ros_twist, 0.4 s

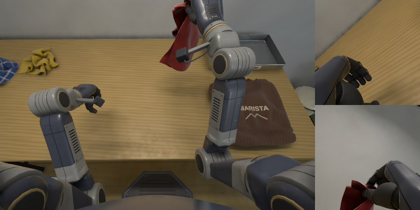R 571 -87 1226, 83 23 -51, 49 13 86, 0, tips 14 53 123, 15 67 125, 6 46 64, -10 43 56, -22 42 51. L 408 246 948, 0 0 -100, -100 2 0, 40, tips 15 -19 124, 21 -74 125, 4 -74 125, -12 -75 121, -27 -77 109. Base. Head 0 60. Camera 99 0 1483, 50 0 -87, 0 -100 0

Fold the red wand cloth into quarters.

right_twist: {linear: {x: 0.000, y: 0.000, z: 0.000}, angular: {x: 0.00, y: 0.00, z: 0.00}}
right_gripper: {position: 0.000}
right_thumb: {thumb_x: 0.000, thumb_y: 0.000, thumb_z: 0.000}
right_index: {index_x: 0.000, index_y: 0.000, index_z: 0.000}
right_middle: {middle_x: 0.000, middle_y: 0.000, middle_z: 0.000}
right_ring: {ring_x: 0.000, ring_y: 0.000, ring_z: 0.000}
right_little: {little_x: 0.000, little_y: 0.000, little_z: 0.000}
left_twist: {linear: {x: 0.000, y: 0.000, z: 0.000}, angular: {x: 0.00, y: 0.00, z: 0.00}}
left_gripper: {position: 0.040}
left_thumb: {thumb_x: 0.000, thumb_y: 0.000, thumb_z: 0.000}
left_index: {index_x: 0.000, index_y: 0.000, index_z: 0.000}
left_middle: {middle_x: 0.000, middle_y: 0.000, middle_z: 0.000}
left_ring: {ring_x: 0.000, ring_y: 0.000, ring_z: 0.000}
left_little: {little_x: 0.000, little_y: 0.000, little_z: 0.000}
cmd_vel: {linear: {x: 0.000, y: 0.000}, angular: {z: 0.000}}
head: {pan: 0.00, tilt: 0.00}
